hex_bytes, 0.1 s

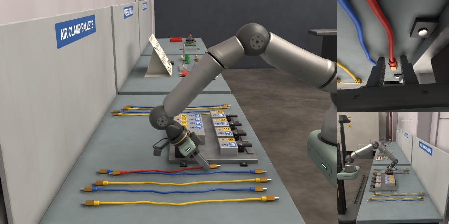R 113 536 1120, 63 77 8, -13 0 99, 25. Base. Camera 552, -1 30 95, 100 2 0

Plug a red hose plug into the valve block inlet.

800800800800800800FED800800800
